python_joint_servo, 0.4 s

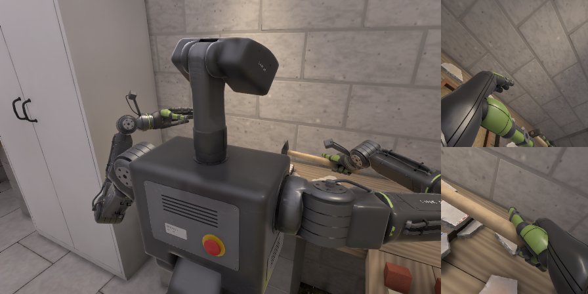R joints 79 63 -82 111 60 -46 59, 536 -206 109, 12 33 -94, 99 6 15, 0, tips 65 97 77, 22 34 65, 6 35 56, -11 33 52, -28 42 69. L joints 6 40 43 127 92 -68 73, 403 315 323, 35 -94 0, -93 -35 6, 96, tips 15 12 123, 21 -106 124, 4 -106 125, -13 -107 122, -28 -104 102. Torso joints 345. Base. Camera -377 -230 603, 81 42 -41, 45 -89 -2
right.servo_j([1.376, 1.103, -1.432, 1.937, 1.046, -0.810, 1.030])
right.gripper.move(0.000)
right.move_thumb(0.065, 0.097, 0.077)
right.move_index(0.022, 0.034, 0.065)
right.move_middle(0.006, 0.035, 0.056)
right.move_ring(-0.011, 0.033, 0.052)
right.move_little(-0.028, 0.042, 0.069)
left.servo_j([0.100, 0.693, 0.746, 2.208, 1.604, -1.187, 1.280])
left.gripper.move(0.096)
left.move_thumb(0.015, 0.012, 0.123)
left.move_index(0.021, -0.106, 0.124)
left.move_middle(0.004, -0.106, 0.125)
left.move_ring(-0.013, -0.107, 0.122)
left.move_little(-0.028, -0.104, 0.102)
torso.move(0.345)
base.move(0.000, 0.000, 0.000)

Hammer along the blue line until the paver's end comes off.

right.servo_j([1.419, 1.137, -1.421, 1.972, 1.121, -0.776, 1.055])
right.move_thumb(0.065, 0.096, 0.079)
right.move_index(0.022, 0.035, 0.062)
right.move_middle(0.006, 0.037, 0.056)
right.move_ring(-0.011, 0.034, 0.049)
right.move_little(-0.028, 0.042, 0.067)
left.servo_j([0.102, 0.696, 0.747, 2.208, 1.606, -1.188, 1.283])
torso.move(0.343)
